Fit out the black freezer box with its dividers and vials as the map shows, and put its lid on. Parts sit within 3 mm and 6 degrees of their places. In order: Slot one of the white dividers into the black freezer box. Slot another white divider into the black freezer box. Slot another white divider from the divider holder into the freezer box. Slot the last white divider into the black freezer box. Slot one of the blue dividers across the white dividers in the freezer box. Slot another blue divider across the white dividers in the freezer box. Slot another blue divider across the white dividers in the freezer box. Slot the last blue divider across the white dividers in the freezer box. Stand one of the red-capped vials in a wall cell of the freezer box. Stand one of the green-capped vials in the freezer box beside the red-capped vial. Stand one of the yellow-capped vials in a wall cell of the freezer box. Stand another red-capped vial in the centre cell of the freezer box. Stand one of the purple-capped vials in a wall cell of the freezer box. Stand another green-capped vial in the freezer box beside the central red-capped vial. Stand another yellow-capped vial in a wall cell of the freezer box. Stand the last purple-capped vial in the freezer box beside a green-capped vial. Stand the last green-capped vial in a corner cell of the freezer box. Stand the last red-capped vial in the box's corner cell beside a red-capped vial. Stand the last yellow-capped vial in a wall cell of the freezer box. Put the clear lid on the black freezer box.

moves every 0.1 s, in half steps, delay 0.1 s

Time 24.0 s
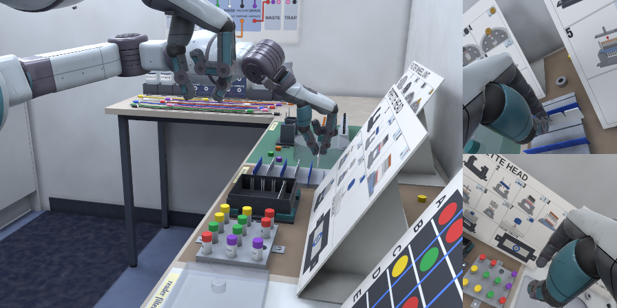C518 R490529426499600500597501474012t522535653i523581655m508554593e421498328 L555577514514599499401514502000t521452653i525435655m509446586e429529584

L420498431504500502500m500500496
L427502420506500500500
L432502414m500500497
L437502411504500502500m500499498
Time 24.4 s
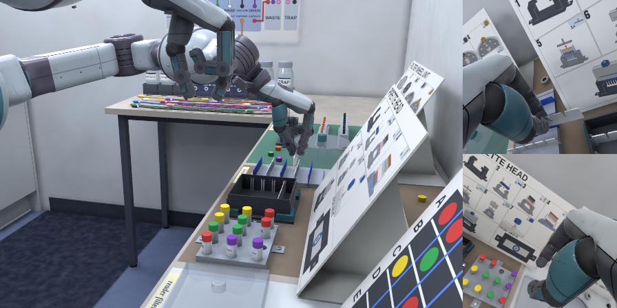C518 R490529426499600500597501474012t522535653i523581655m508554593e421498328 L539575501515599502401515502000t521452653i525435655m509446581e426529586

L442502413504500502500
L444502416e532490473
L454506434503500500500
L468512454
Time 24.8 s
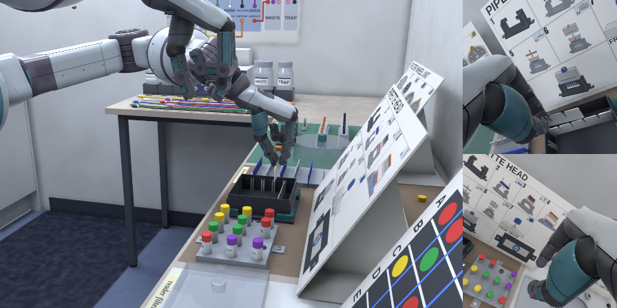C518 R490529426499600500597501474012t522535653i523581655m508554593e421498328 L526575482515599505401515503000t521452653i525435655m509445579e433526580

L484514475
L494514490
L499510498
hold
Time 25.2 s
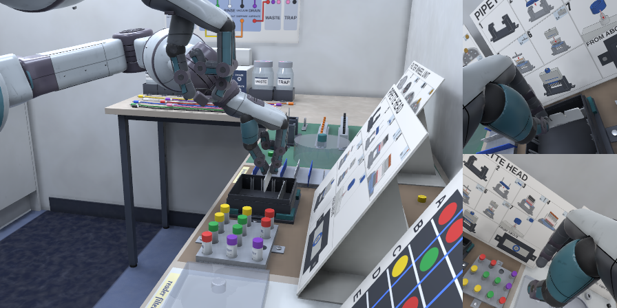C518 R490529426499600500597501474012t522535653i523581655m508554593e421498328 L523578477515599506401515502000t521452653i525435655m509445579e435526579

hold
Lt502489497m500499499
hold
hold
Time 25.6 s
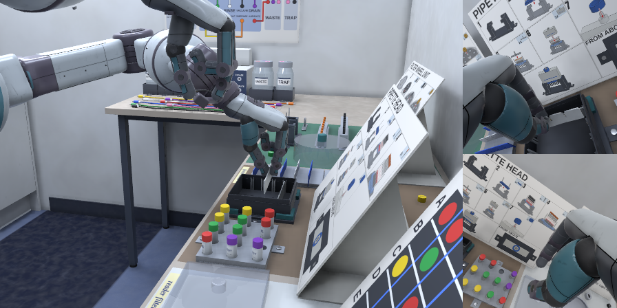C518 R490529426499600500597500474012t522535653i523581655m508554593e421498328 L523578477515599506401515503000t521451653i525435655m509444579e435526579

L500506503
L500510503500498500500
L501514502
L500512500
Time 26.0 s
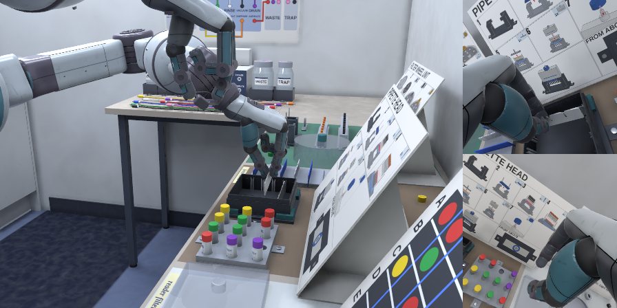C518 R490529426499600500597500474012t522535653i523581655m508554593e421498328 L523579478515599506401515502000t521451653i525435655m509444579e435526579

L499510498
L499508498497500500500
L500508500493500501500
L503510503491500502500
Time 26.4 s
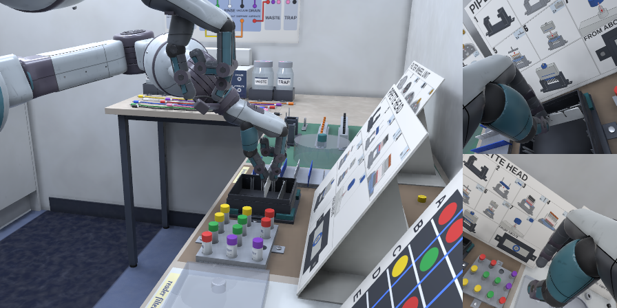C518 R490529426499600500597500474012t522535653i523581655m508554593e421498328 L523582477514599504401514501000t521451653i525435655m509444579e435527579

L502512506491500502500
L501516504491500502500
L500522503
L501524502496500501500
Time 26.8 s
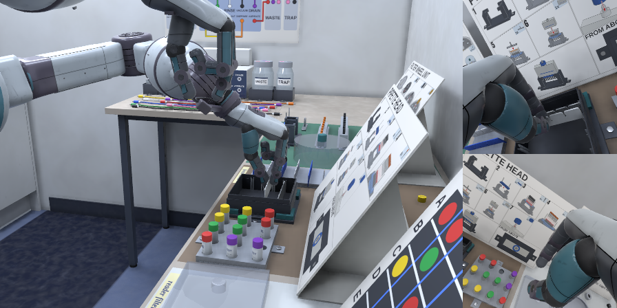C518 R490529426499600500597500474012t522535653i523581655m508554593e421498328 L523585478513599499401513500000t522451653i525435655m509444579e433529581

L500524500
L500520500
L500514500
L500510500t502492498i501508498
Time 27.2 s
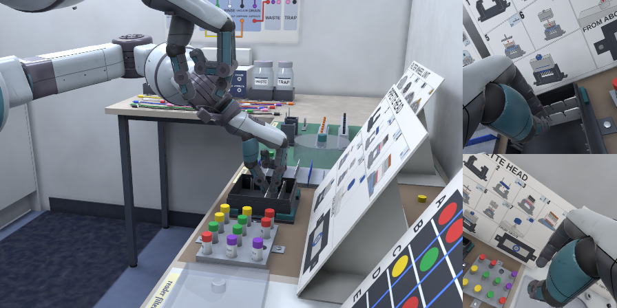C518 R490529426499600500597501474012t522535653i523581655m508554593e421498328 L523589478513599498401513500000t521451653i525435655m509444579e433530581

Lt500497499i500503499
Lt500501500i500500499
Li500499500
Li500499500
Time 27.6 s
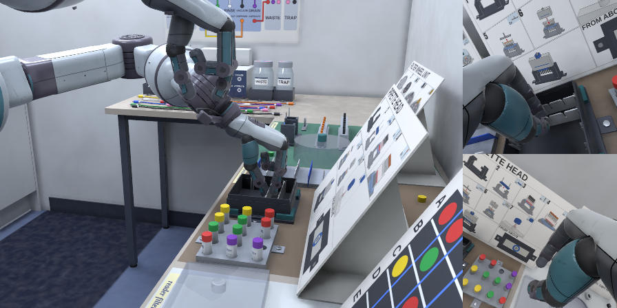C518 R490529426499600500597500474012t522535653i523581655m508554593e421498328 L523590478513599498401513500000t521453654i525433655m509444579e433530581

Lt500501500i500499500
Lt500503500i500497500
Lt501503499i500497499
Lt501502500i500497500m500501502
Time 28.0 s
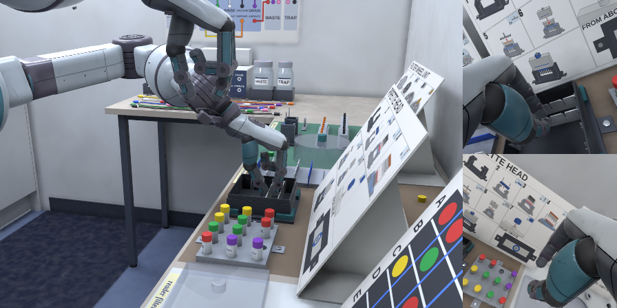C518 R490529426499600500597500474012t522535653i523581655m508554593e421498328 L523589478513599498401513500000t521455653i525431655m509444579e433530581

Lt501500500i499498500m500501506
Lt499499500m500502509
Lt500499500m500500504
Li500499500m500502505
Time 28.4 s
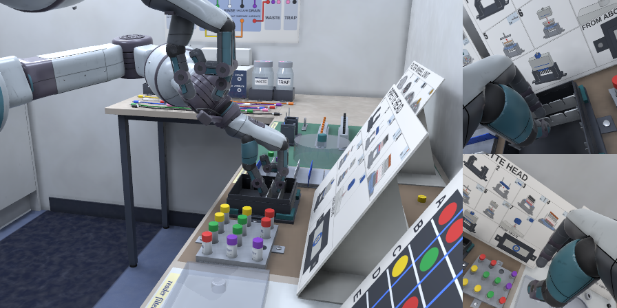C518 R490529426499600500597500474012t522535653i523581655m508554593e421498328 L523589478513599498401513500000t521455653i524429655m509446586e433530581

Lm500501505
hold
hold
L500482500m500499502
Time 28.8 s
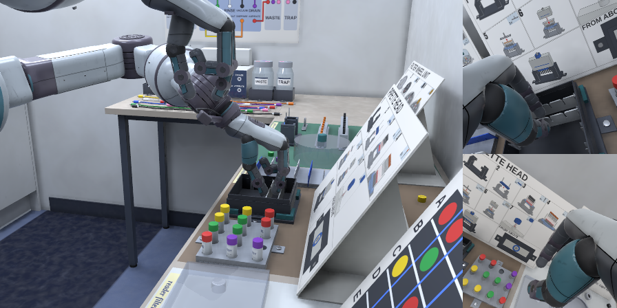C518 R490529426499600500597500474012t522535653i523581655m508554593e421498328 L523589478513599498401513500000t522455653i524429655m509447591e433530581

L504464505t500502500i500497500e497498503
L516450528
L530454556500502500500
L540470584
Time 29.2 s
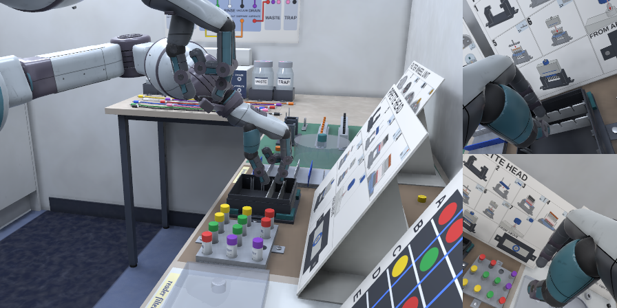C518 R490529425499600500597501474012t522535653i523581655m508554593e421498328 L526581483513599498401513501000t521457653i524426655m509446593e430530583

L548490599
L553504608
L554504606e465518527
L553504605502500499500e471520522
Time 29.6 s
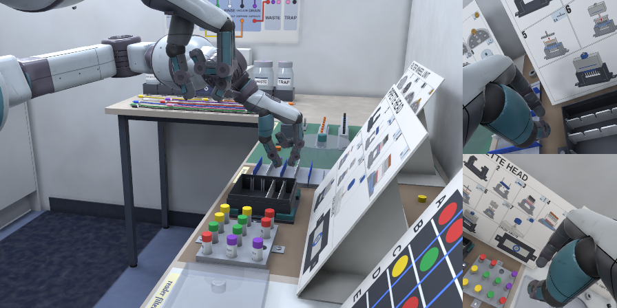C518 R490529426500600500597500474012t522535653i523581655m508554593e421498328 L536580504513599497401513501001t521457653i524426655m509446593e422532589

L549506600
L538518581
L527528556
L513530528
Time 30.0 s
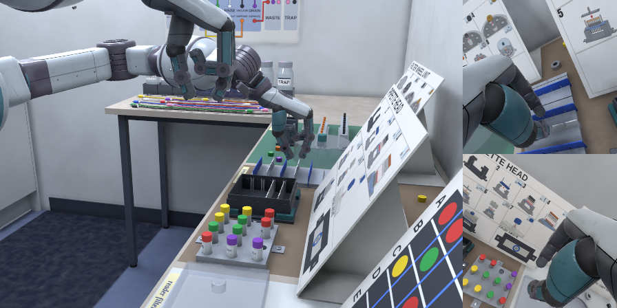C518 R490529426500600500597500474012t522535653i523581655m508554593e421498328 L543583519513599498401513502001t521457653i524426655m509446593e419534592

L505522509
hold
hold
L500500500
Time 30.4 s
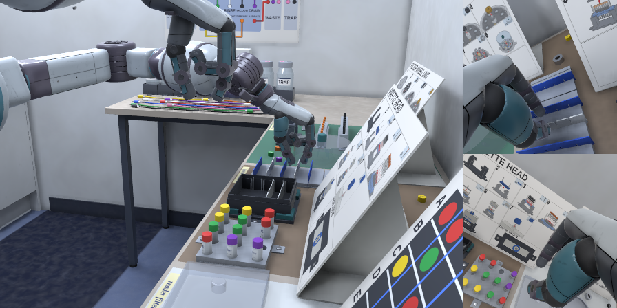C518 R490529426499600500597500474012t522535653i523581655m508554593e421498328 L545586522513599498401513501001t521457653i524426655m509446593e418535592

hold
hold
L500514500500502500500
L499526498
L499530498
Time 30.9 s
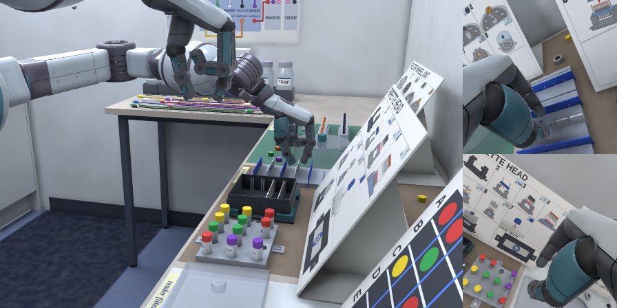C518 R490529426499600500597500474012t522535653i523581655m508554593e421498328 L545588522513599498401513502001t521457653i524426655m509446593e418535592

L500522500
L500512500
hold
hold
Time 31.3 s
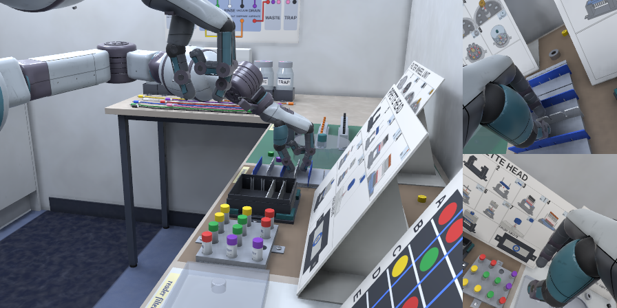C518 R490529426499600500597501474012t522535653i523581655m508554593e421498328 L545592522513599498401513502001t521457653i524426655m509446593e418536592

Lt500498500
Lt500495500i500504500
Lt500495500
Lt500495500i500504500
Lt500496500i501504500
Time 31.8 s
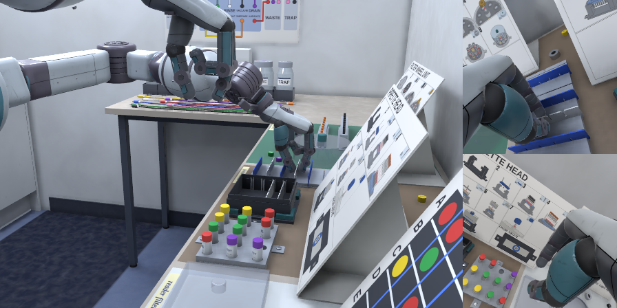C518 R490529426499600500597500474012t522535653i523581655m508554593e421498328 L545592522513599498401513502000t522452653i524430655m509446593e418536592

Lt500496500i501504500
Lt500500499i500502500
Lt500496498i500503498m500500499
Lt501492497i501507497m500500496
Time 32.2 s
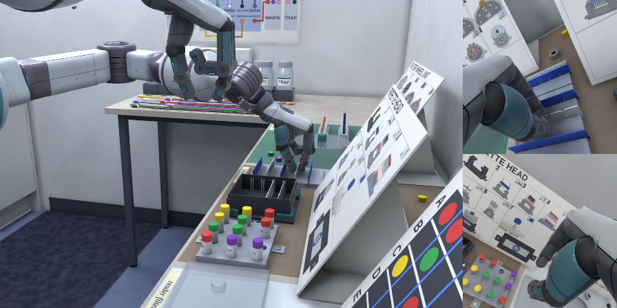C518 R490529426499600500597500474012t522535653i523581655m508554593e421498328 L545592522513599498401513502000t521451653i525432655m509446592e418536592

Lt501489497i501509497
L500498500m500500496
L500482500m500500496
L502464499m500500496
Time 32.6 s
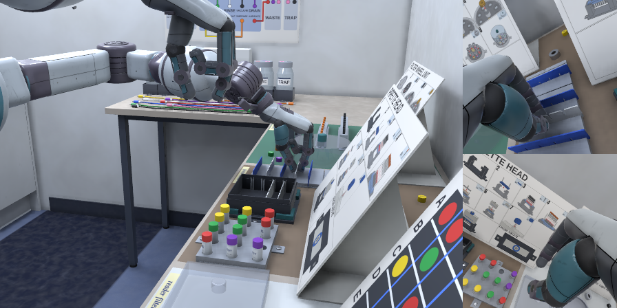C518 R490529426499600500597501474012t522535653i523581655m508554593e421498328 L545591522513599498401513502000t521449653i525432655m509446587e418535592

L499442496m500500496
L492432488503500500500m500500496
L476434463504500499500e507492496
L457450434504500499500m500500496
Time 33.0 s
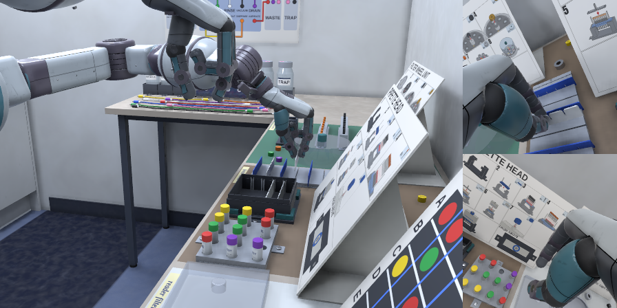C518 R490529426499600500597501474012t522535653i523581655m508554593e421498328 L543578519514599499401514502000t521449653i525432655m509446582e418533592

L444474413506500500500
L441490406506500500500
L438498403506500500500m500499499
L437502404504500499500
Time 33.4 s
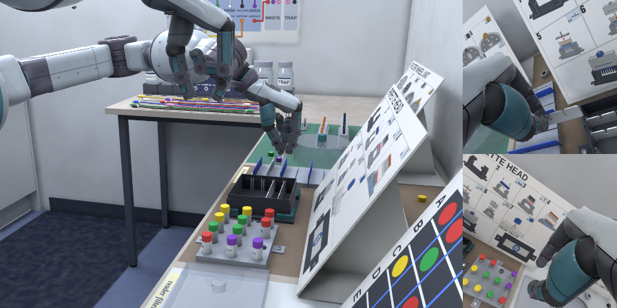C518 R490529426499600500597501474012t522535653i523581655m508554593e421498328 L531575501514599502401514503000t521449653i525432655m509445579e422530589

L438500406504500499500e536486472
L441500409506500500500e541486468
L452506425e536490472
L465512446503500500500
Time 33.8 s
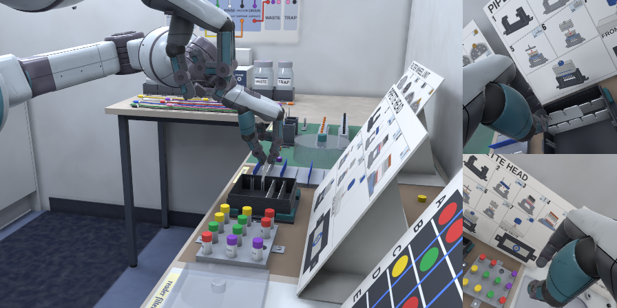C518 R490529426499600500597501474012t522535653i523581655m508554593e421498328 L519575483515599506401515503000t521449653i525432655m509445579e429528584

L481514472
L490516488501500502500
L497510497
hold
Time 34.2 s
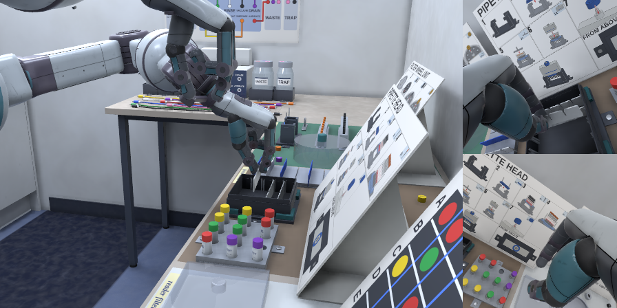C518 R490529426499600500597500474012t522535653i523581655m508554593e421498328 L516578479515599507401515503000t521449653i525432655m509445579e432527582

hold
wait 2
L501500502
L501498502
hold
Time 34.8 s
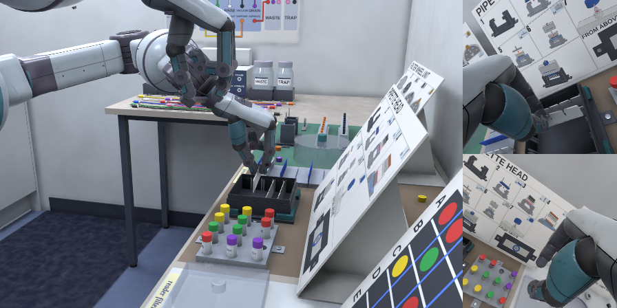C518 R490529426499600500597500474012t522535653i523581655m508554593e421498328 L517578479515599507401515503000t521449653i525432655m509445579e432527582

hold
hold
L496508501497502497500
L494514502495502494500
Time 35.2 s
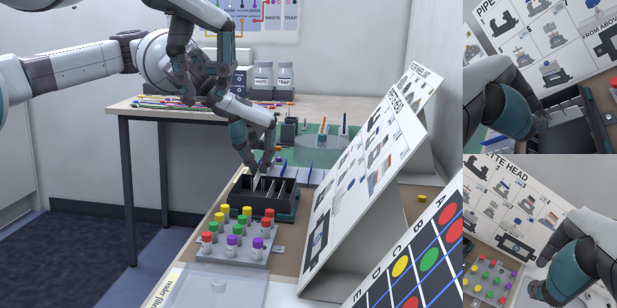C518 R490529426499600500597501474012t522535653i523581655m508554593e421498328 L517578479515599506401515503000t521449653i525432655m509445579e431527582

L497516503
L500512500
L500510497
L500508497497500500500
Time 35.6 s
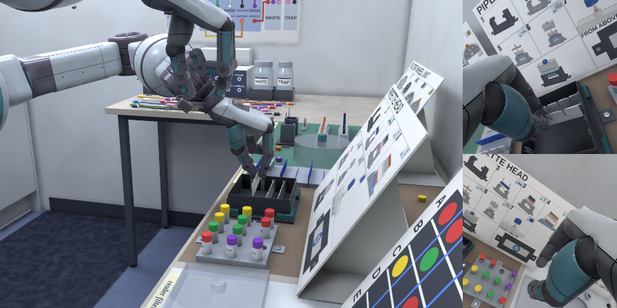C518 R490529426499600500597500474012t522535653i523581655m508554593e421498328 L516581479518598504402517504000t521449653i525432655m509445579e430529583

L500508500493500501500
L501510504491500502500
L500514506491500502500
L501516504491502502500
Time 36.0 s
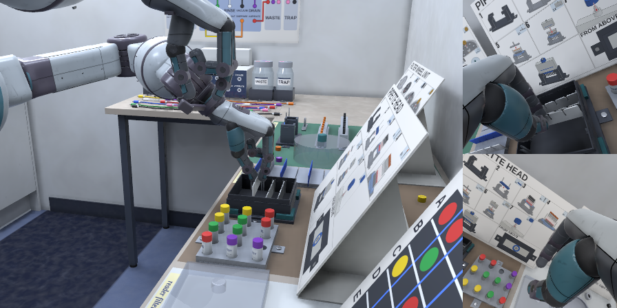C518 R490529426499600500597500474012t522535653i523581655m508554593e421498328 L516583480517599499401517503000t521449653i525432655m509445579e428530585

L501520502494502502500
L501524502496500501500
L501524502
L500522503
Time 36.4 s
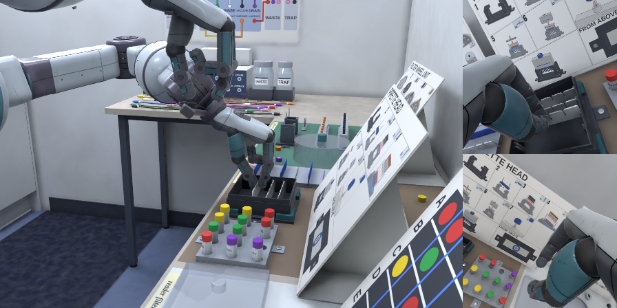C518 R490529426499600500597500474012t522535653i523581655m508554593e421498328 L516587480516599496401516503000t521449653i525432655m509445579e427531586

L500514500
L500510500t501493498i501507498
Lt500498499i500502499
Lt500501500i500499500
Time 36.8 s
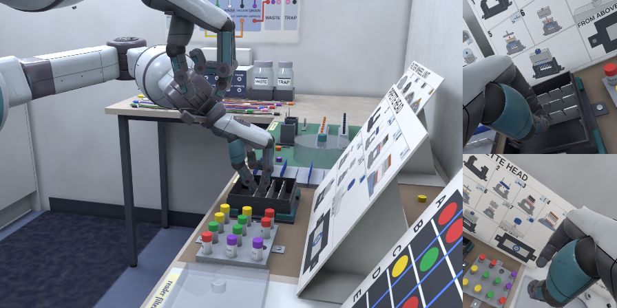C518 R490529426499600500597500474012t522535653i523581655m508554593e421498328 L516590480516599496401516503000t521450653i525432655m509445579e427532586

L500500500
Li500499500
Lt500501500i500499500
Lt500502500i499498500
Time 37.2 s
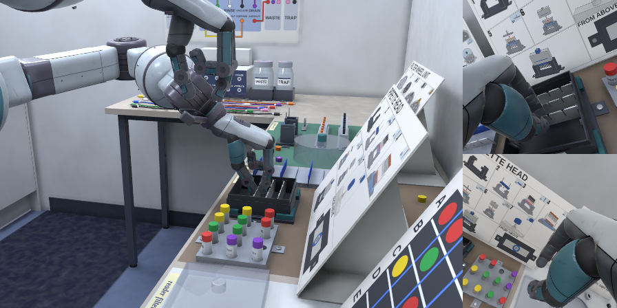C518 R490529426499600500597500474012t522535653i523581655m508554593e421498328 L516590480516599496401516503000t521451653i525430655m509445579e427532586

Lt500502500
Lt500503500i500499500m500500502
hold
Lm500501508
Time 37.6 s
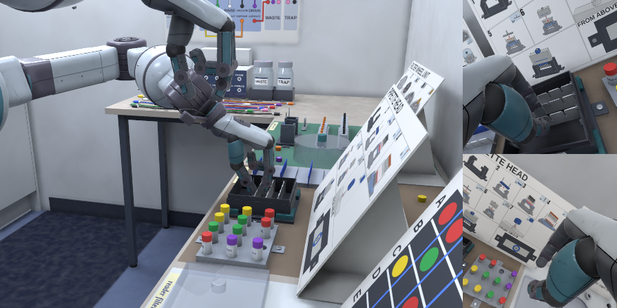C518 R490529426499600500597500474012t522535653i523581655m508554593e421498328 L516590480516599496401516503000t521454653i524429655m509445580e427532586

Lm500501506
Lm500503506
Lm500502505
Lm500501504
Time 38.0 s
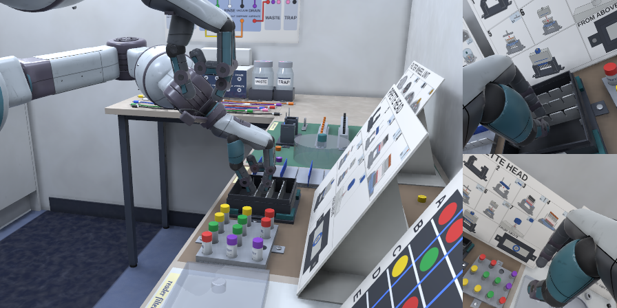C518 R490529426499600500597500474012t522535653i523581655m508554593e421498328 L516590480516599496401516503000t521455653i524429655m509448588e427532586

hold
L500490500m500498503
L500474500
L506458516500500503500t501503500i500498500
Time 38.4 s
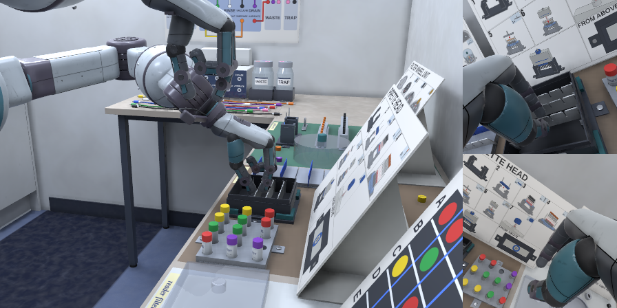C518 R490529426499600500597501474012t522535653i523581655m508554593e421498328 L516588480516599496401516503000t521455653i524429655m509446592e427532586

L512450542e473500521
L520458575t500502500e455508531
L523482598501498502500e444518540
L528498613e439520539
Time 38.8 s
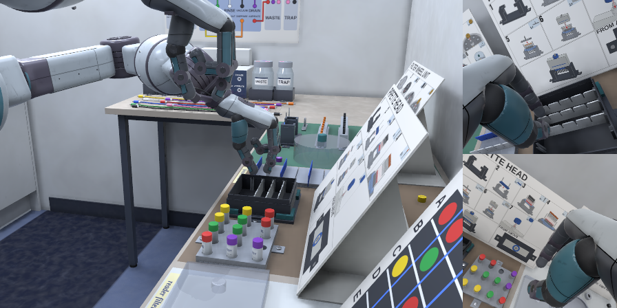C518 R490529426500600500597500474012t522535653i523581655m508554593e421498328 L520580493514599496401514502000t521457653i524427655m509446593e419533591

L529504614501500502500e440524538
L531504613
L528506610501500502500
L525512597
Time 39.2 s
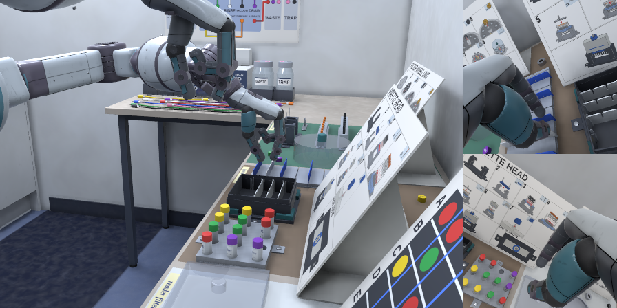C518 R490529426500600500597500474012t522535653i523581655m508554593e421498328 L525581513513599497401513502000t521457653i524427655m509446593e411536597

L517524572
L509532542
L504526517503498500500
L503516503
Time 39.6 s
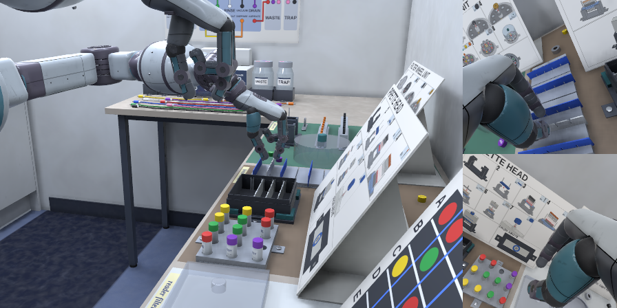C518 R490529426499600500597500474012t522535653i523581655m508554593e421498328 L528586526513599497401513502000t521457653i524427655m509446593e404539600

hold
hold
hold
L499512498499500498500
L499526498
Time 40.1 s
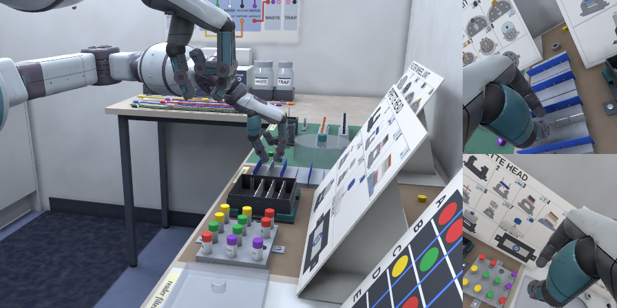C518 R490529426499600500597500474012t522535653i523581655m508554593e421498328 L528587526513599498401513502000t521457653i524427655m509446593e404539600

L499528498
L499518498
L499508498
hold
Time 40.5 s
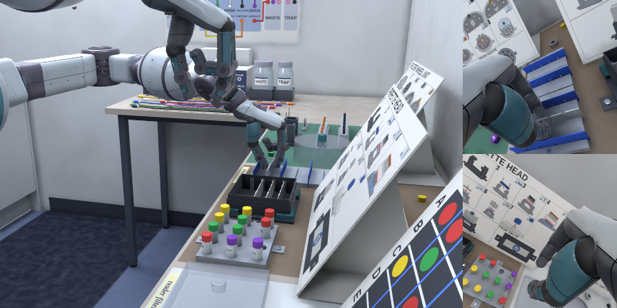C518 R490529426499600500597501474012t522535653i523581655m508554593e421498328 L528591526513599498401513502000t521457653i524427655m509446593e404540600

hold
Lt500498500i500501500
Lt500495500i500505500
hold
Lt500495500i501505500
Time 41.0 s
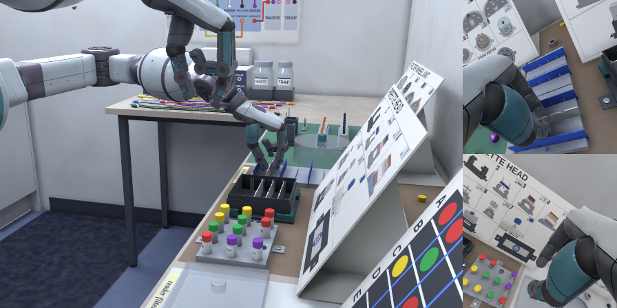C518 R490529426499600500597500474012t522535653i523581655m508554593e421498328 L528592526513599498401513502000t521455653i524428655m509446593e404540600

L500498500t500496500i501505500
L500484500t500499500i500503500
L500466500t500497499i500505498m500500499
L500444497t501493497i501508496m500500496
